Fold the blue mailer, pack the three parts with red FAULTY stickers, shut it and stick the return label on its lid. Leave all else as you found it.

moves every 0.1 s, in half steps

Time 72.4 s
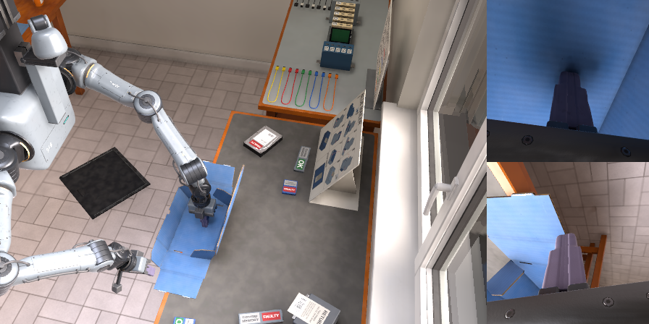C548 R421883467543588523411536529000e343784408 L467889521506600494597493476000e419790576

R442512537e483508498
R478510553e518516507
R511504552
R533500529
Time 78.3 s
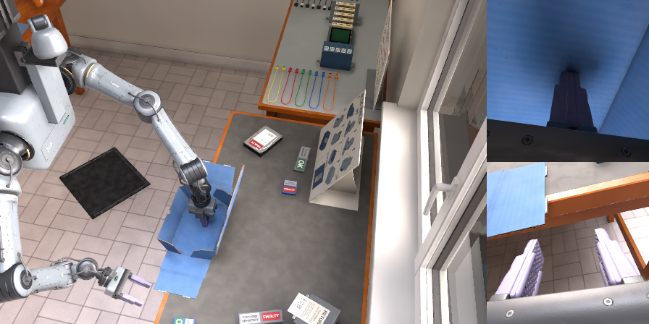C548 R419895450588541477475500403060e341811417 L467889521505600494597493476000e419790576

R526534491
R536518489500500500500
R542500488
R528478489
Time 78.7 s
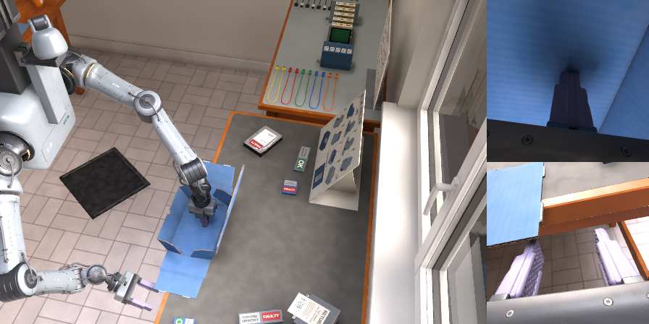C548 R427897448589540478476500403060e343814419 L467889521505600494597493476000e419790577

R507460492
R498448499504498501500
R502440504508494499500
R507434514511492496500
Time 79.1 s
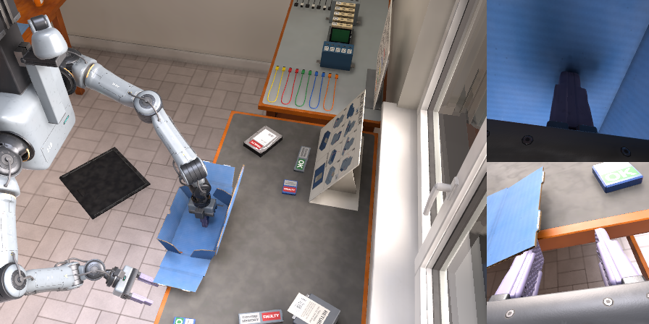C548 R428886448589541482478504402060e339806414 L467889521505600494597493476000e419790577

R509432523513492498500
R511432536514490496500
R513436543515490497500e493464486
R515444553518490497500
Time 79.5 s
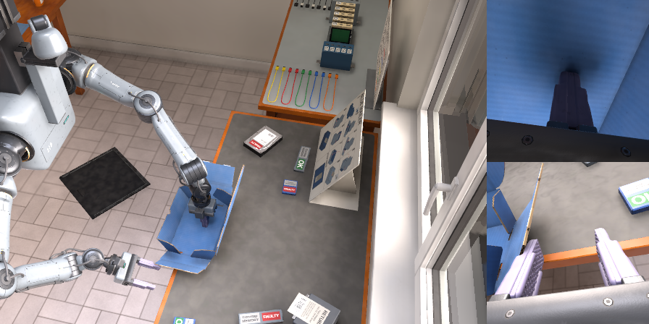C548 R430871457591540492485515402060e336798410 L467889521506600494597493476000e419790577

R520448559517488499500
R522450564516490503500
R526450562513492509500
R527452560511492512500
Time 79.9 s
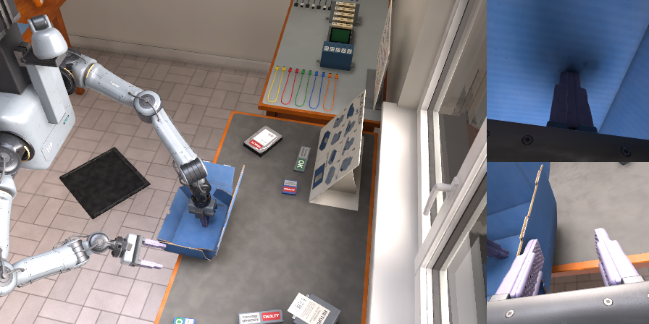C548 R436860470590544503491525404060e337794409 L467889521506600494597493476000e419790576

R529458559508494512500
R523476556502498513500
R513492546500500513500
R496506499503498505500
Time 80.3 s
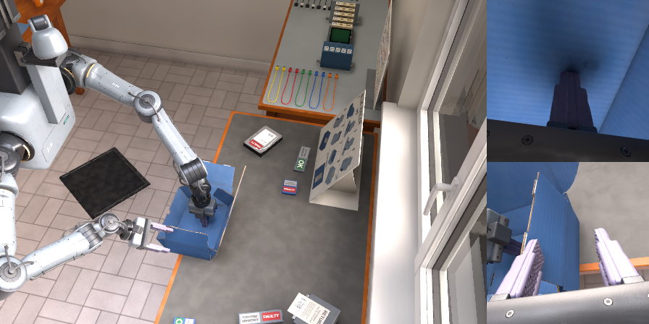C548 R440856481585552506491527404060e344792410 L467889521505600494597493476000e419790576

R479518448510494498500
R461546416513492498500
R456570410516490500500
R463588408520488501500
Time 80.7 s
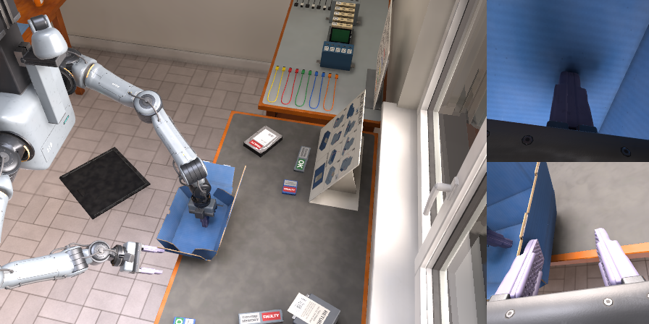C548 R433867463585550517497537407060e331788407 L467889521506600494597493476000e419790577

R473590411520488501500e483500498
R485556447511492502500e500500500
R496518483504498501500
R498502499
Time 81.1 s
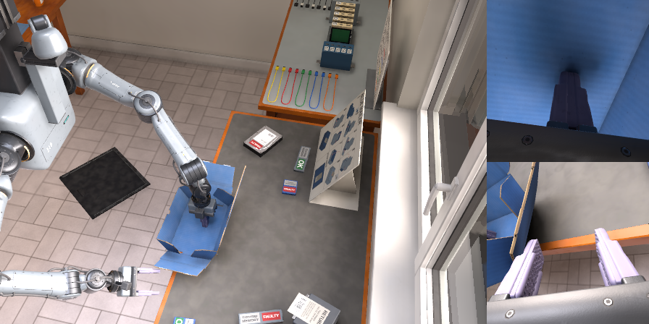C548 R431877454584549524500544410060e329788407 L467889521506600494597493476000e419790576

hold
hold
hold
R515502497508500507470 L497470500497500500540
R534504495518500513500 L497424503499500502540
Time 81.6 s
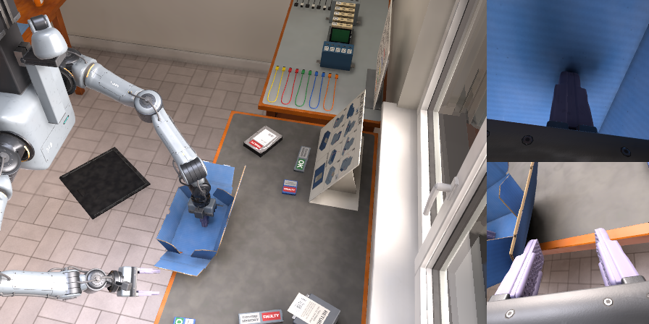C548 R431878453583550525499546411060e330788407 L466887521505600494597494476000e421788578

R545504494521500515500 L507400516500500503540
R545504494521498515500 L505404534503500508540
R541506496521498515500 L500420561507500514540e518438537
R538508496520500517500e534504506 L500434579510502519540e512434532
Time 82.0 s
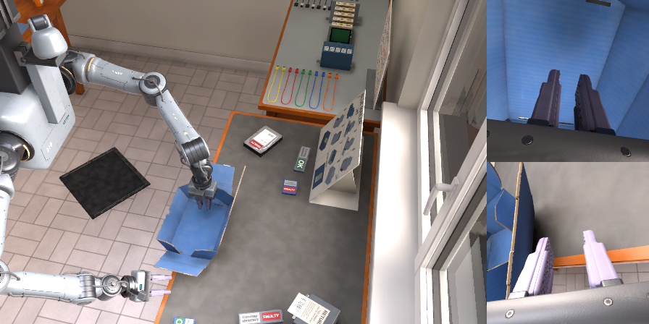C548 R441879452577554535494560420030e336788408 L466867528500600496597499476027e425775587

R541506496520500514500 L502448589511500520540e509434529
R538506496521500515500 L503466592511500520540e508454528
R539502494521500515500 L508494583507500514538e507480532
R538504496518500516500 L509526566
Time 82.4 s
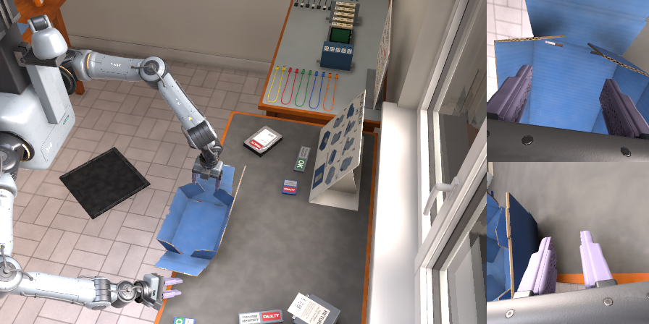C548 R450880451570556543486571430030e344790410 L468860547487599503596513476085e427766594

R523502498511500509500 L506532536
L502526513502500501500
R498502496 L498522499
L498518499
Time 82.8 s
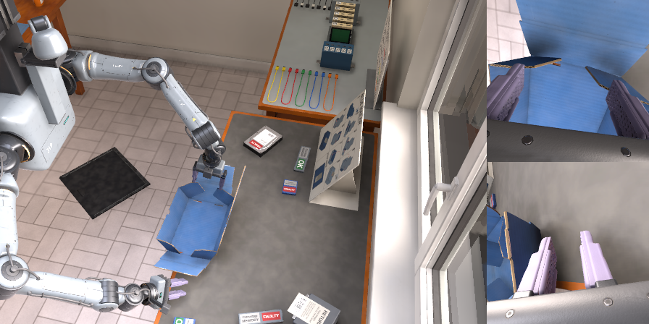C548 R453880450568557546483573434030e346791411 L468866551485599504596515476094e428769596

R500502500 L496510502502500501500
L490508505
L489516504496500489500
L494520500494500476489
